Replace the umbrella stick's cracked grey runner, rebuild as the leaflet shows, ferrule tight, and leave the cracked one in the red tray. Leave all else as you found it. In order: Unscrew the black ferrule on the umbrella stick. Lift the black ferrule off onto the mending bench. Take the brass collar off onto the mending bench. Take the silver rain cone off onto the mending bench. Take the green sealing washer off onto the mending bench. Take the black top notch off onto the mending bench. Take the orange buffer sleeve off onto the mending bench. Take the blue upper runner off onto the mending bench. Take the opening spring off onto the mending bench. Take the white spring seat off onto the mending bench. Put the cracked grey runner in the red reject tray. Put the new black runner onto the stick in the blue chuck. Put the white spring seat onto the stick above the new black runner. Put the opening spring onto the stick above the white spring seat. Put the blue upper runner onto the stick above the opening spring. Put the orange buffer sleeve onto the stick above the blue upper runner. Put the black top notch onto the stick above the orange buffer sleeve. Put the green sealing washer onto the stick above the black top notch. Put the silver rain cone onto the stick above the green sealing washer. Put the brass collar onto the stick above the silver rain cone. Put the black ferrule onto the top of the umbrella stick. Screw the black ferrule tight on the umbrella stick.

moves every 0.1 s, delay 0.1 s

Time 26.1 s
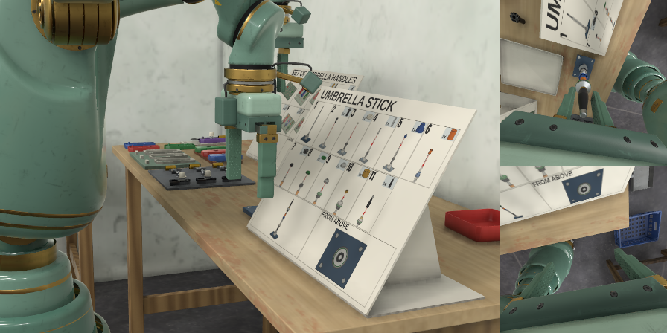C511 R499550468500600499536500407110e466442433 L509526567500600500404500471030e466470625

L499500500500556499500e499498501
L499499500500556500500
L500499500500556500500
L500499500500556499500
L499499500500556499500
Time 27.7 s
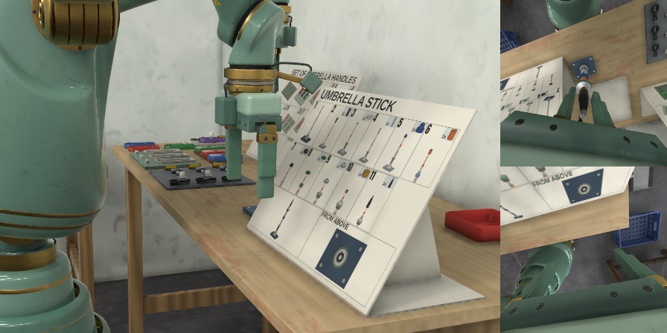C511 R499550468500600499536500407110e465443433 L509526567500600500519500598030e464464624

hold
L499500500500496500500
L499500500500477500500
L499500500500456500500
L499500500500446500500e502506501
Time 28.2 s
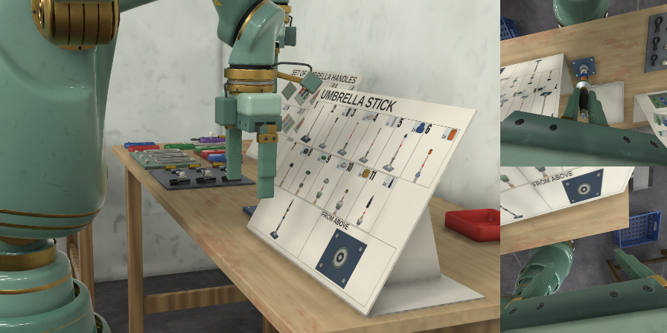C511 R499550468500600499536500407110e465442433 L509526567500600500505500600016e464465624

L499500500499444500500
L499500500499444500500
L499500500500444501500
L499500500499444501500
L499500500499443500500
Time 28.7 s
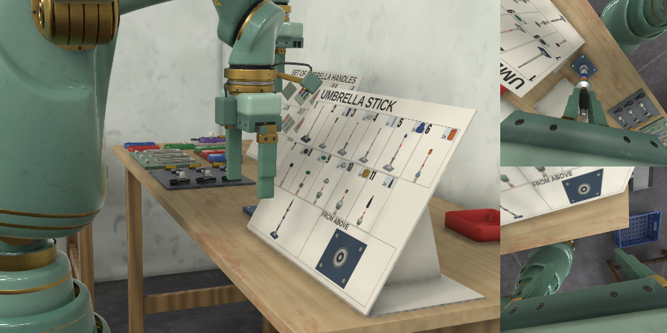C511 R499550468500600499536500407110e465443433 L510526567500600500418500558016e465467624

L499500500499443501500e502510503
L499500500499444501500
L498500500499444501500
L498500500499443501500
L498500500499443501500
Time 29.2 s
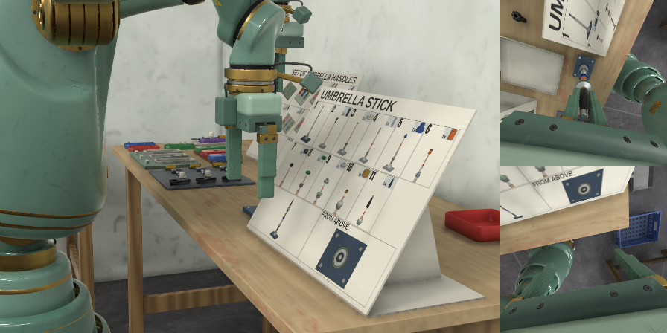C511 R499550468500600499536500407110e465443433 L510526567500600500413500450016e466470625

L498500500499444501500
L498500500499444501500
L498500500499444501500e501511503
L498500500499444501500
L498500500499444501500
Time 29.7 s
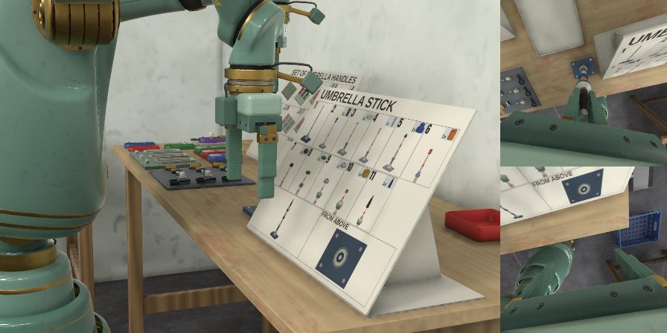C511 R499550468500600499536500407110e465442433 L510526567501600501498501400016e467474625

L498500500499443501500
L498500500499443501500
L498500500499444501500e502514501
L498500500499444501500
L498500500499444500500
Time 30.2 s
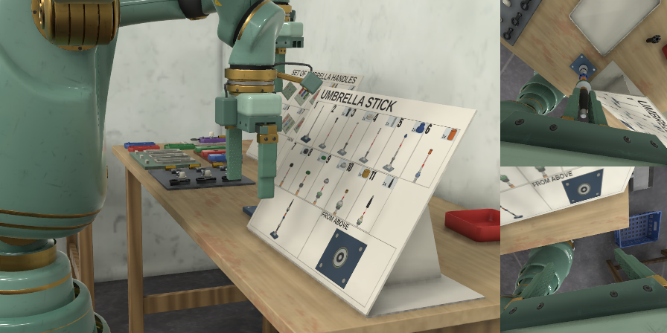C511 R499551468500600500536500407110e465443433 L510526567500600501579500439016e467479625

L498500500499444500500
L498500500499443500500
L499500500499443500500
L499500500499444500500
L499500500499448500500e501516498
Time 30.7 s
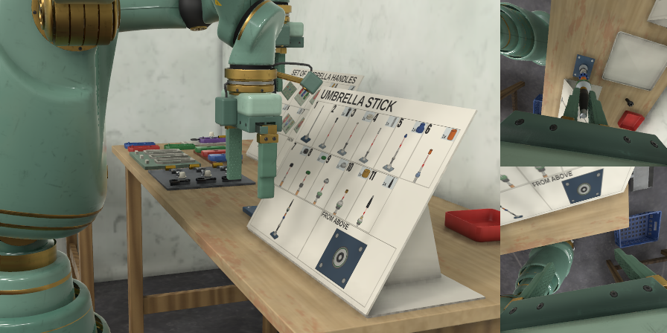C511 R499550468500600499536500407110e465443433 L510526567500600501589500546016e468484625

L499500500499467500500
L499500500499487500500
hold
hold
L499500500499500500514
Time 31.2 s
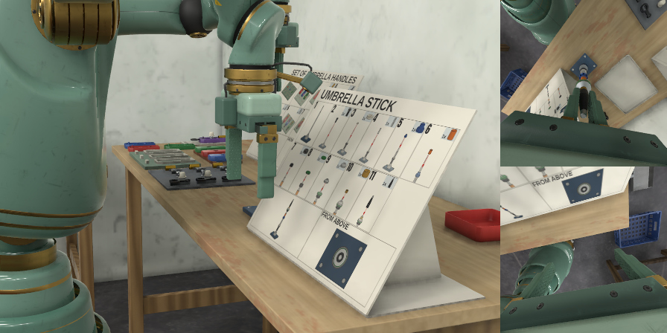C511 R499550468500600499536500407110e466442433 L509526567500600501563500577016e469488624

hold
hold
hold
L500499500500504500500
L500499500500523500500
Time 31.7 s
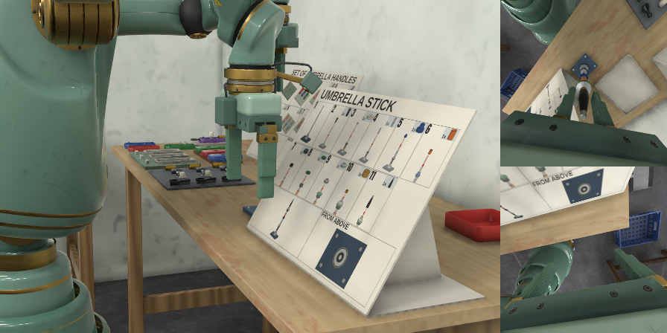C511 R499550468500600499536500407110e466442433 L509526567500600500564500577030e469489624

L499500500500544499500
L499500500500554499500
L499499500500556499500
L500499500500557500500
L500499500500557500500
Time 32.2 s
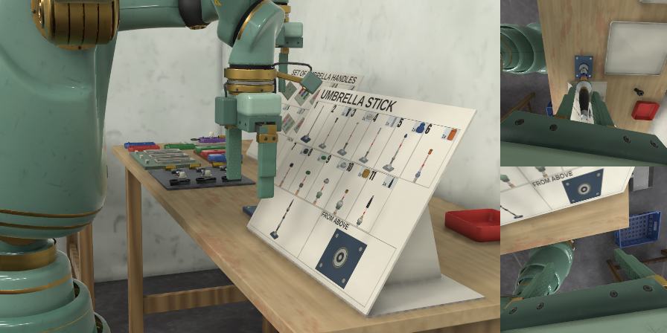C511 R499550468500600499536500407110e466442433 L509526567500600500600500505030e468484625

L500499500500556499500
L499499500500556499500e499492501
L499499500500556499500
L500500500500556499500
L500499500500556499500
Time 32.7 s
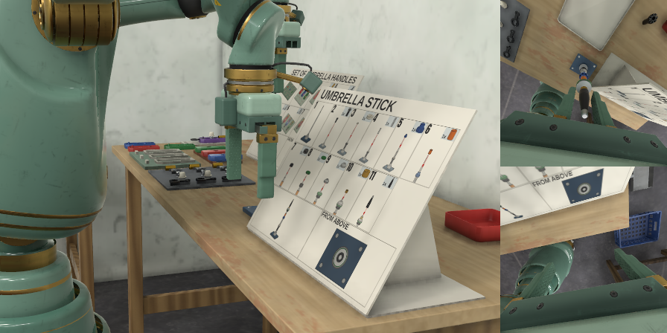C511 R499550468500600499536500407110e465443433 L509526567500600500555500416030e467478626

L499499500501556500500
L499499500501556500500
L500499500500556499500
L499499500499556499500
L499499500500556500500
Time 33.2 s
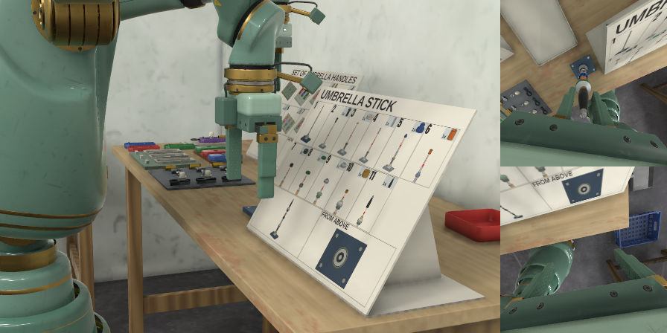C511 R499550468500600499536500407110e465443433 L509526567500600500457500410030e466472625

L500500500500556500500e499496499
L500500500500556500500
L500499500500556499500
L499499500500556499500
L499499500500557499500
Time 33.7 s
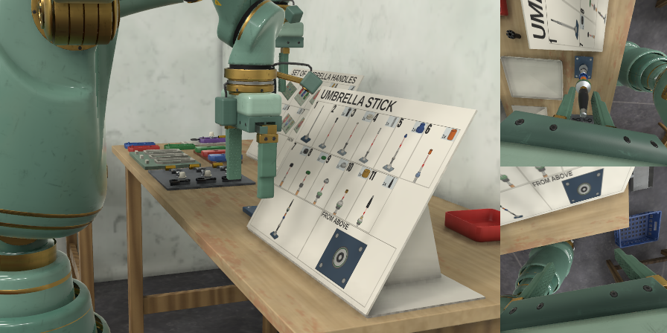C511 R499550468500600499536500407110e466443433 L509526567500600500402500481030e465469625

L499500500500557500500
L500499500500556500500
L500500500500556500500
L499499499500556499500
L499499500500556499500
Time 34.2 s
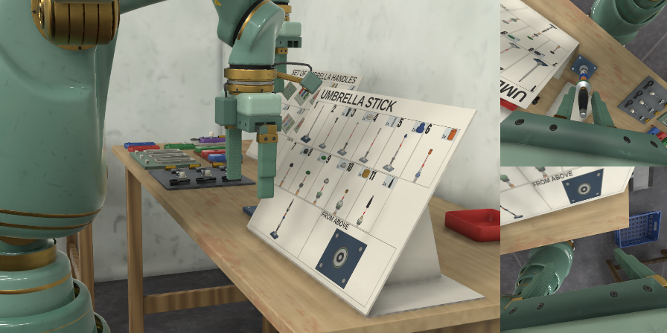C511 R499550468500600499536500407110e466442433 L509526567500600500441500581030e465466624

L499499500501556499500
L500500500501553499500e500501500
L500500500500533500500
L500500500500512501500
L499499500500502500500
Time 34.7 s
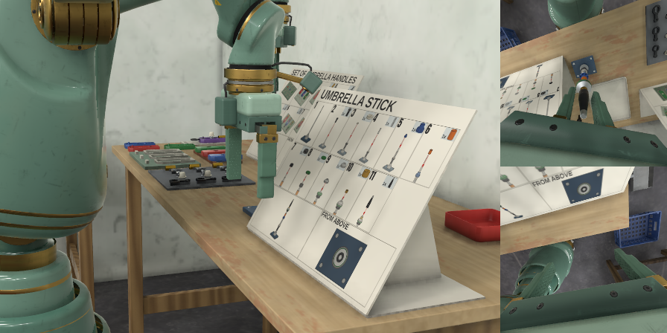C511 R499550468500600499536500407110e466442433 L510526567500600500518500598030e464465624

hold
hold
L500500500500500500478
hold
hold
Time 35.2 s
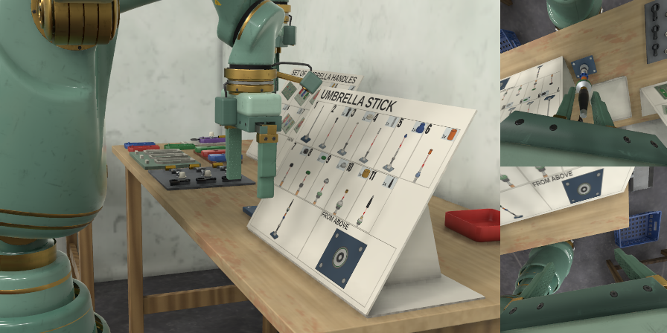C511 R499550468500600499536500407110e466442433 L509526567500600500519500598018e464465624

hold
L499500500500496500500
L499500500500478500500
L499500500500458501500
L499500500500448501500
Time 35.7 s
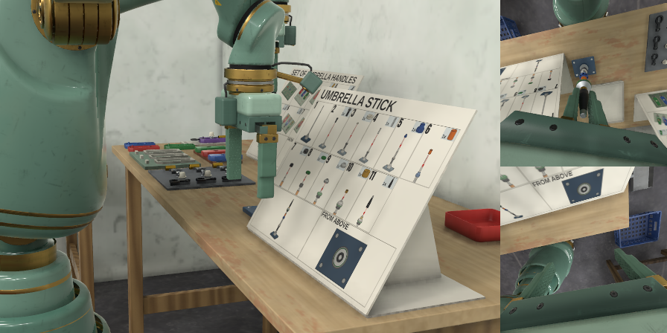C511 R499550468500600499536500407110e466442433 L510526567500600500497500600017e464465624

L499500500500446501500
L499500500499446501500
L499500500499445501500
L499500500499445501500
L499500500499446500500
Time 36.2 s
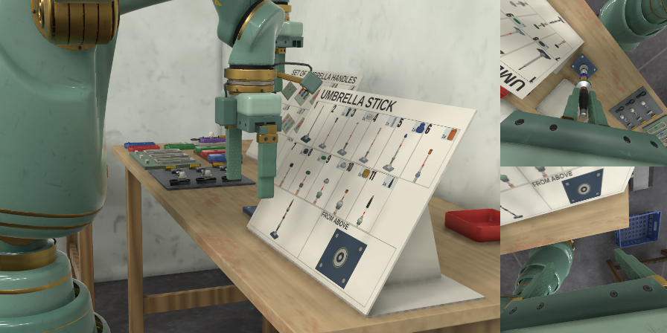C511 R499550468500600499536500407110e466442433 L510526567500600500415500552017e465467624

L499500500500446500500
L499500500499446501500
L499500500499446501500
L499500500500446501500e501509503
L498500500500446501500
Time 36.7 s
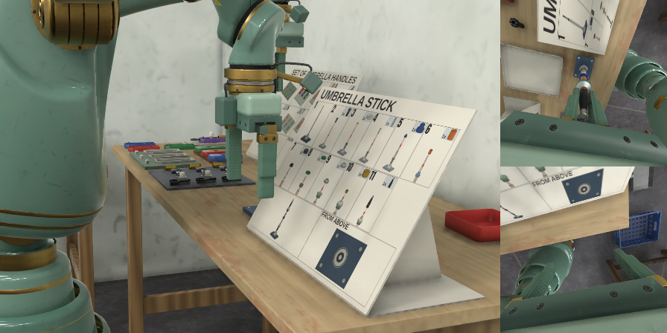C511 R499550468500600499536500407110e466442433 L510526567500600500410500457017e465469625

L498500500499445501500
L498500500499445501500
L498500500499446501500
L498500500499446501500
L499500500500446501500e502511500
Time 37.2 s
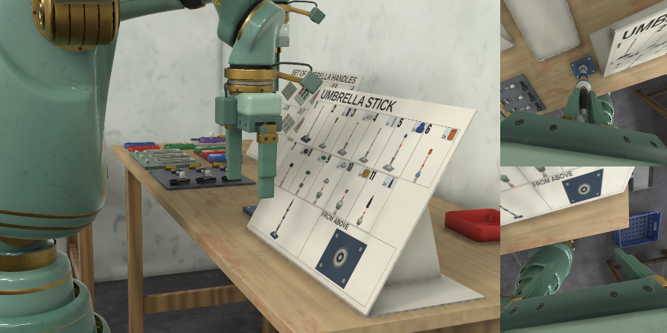C511 R499550468500600499536500407110e465443433 L510526567500600500487500401017e466473625

L499500500500446501500
L499500500500450501500
L499498500500468500500
L499497500500488500500
hold
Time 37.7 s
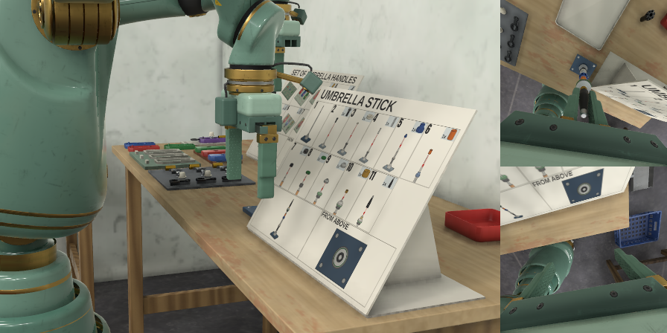C511 R499551468500600499536500407110e466443433 L510525567500600500560500420017e467477625

hold
L499499500500500500500
hold
L499498500
L499492500
L498486501
L491486507500502500500
L484492514500505500500
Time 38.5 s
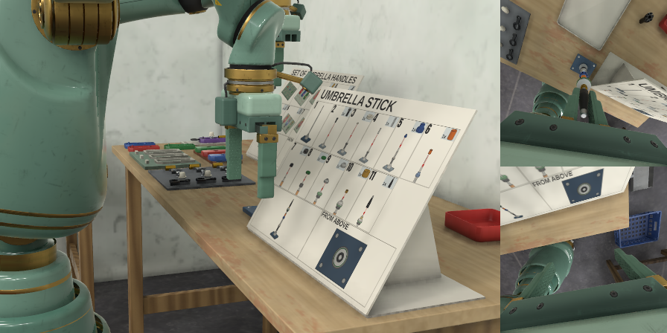C511 R499550468500600499536500407110e466442433 L509522567500600500560500420017e467475625

L480500518500510500500
L480507518500515500500
L481513517500518501500
L482517515500519501500
L484520514500519500500
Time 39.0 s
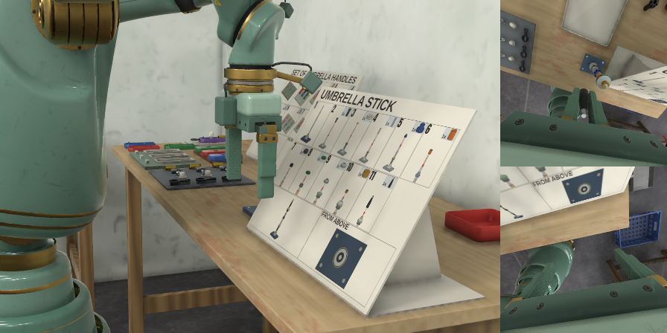C511 R499550468500600500536500407110e466443433 L501522574501600500546499411017e462475637

L486522513501518500500
L487523511501518500500
L488525510500519500500
L489525510500518500500
L489526509500518500500
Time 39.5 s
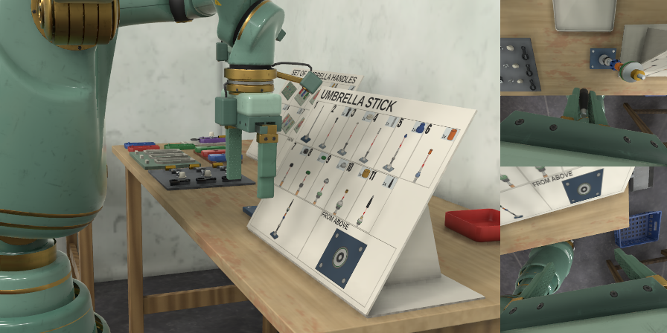C511 R499550468500600500536500407110e466442433 L493535582500600500509500400017e458481645

L491526508500518500500
L491527507500518500500
L492526507500519500500
L492527506500519500500
L494527506500518499500
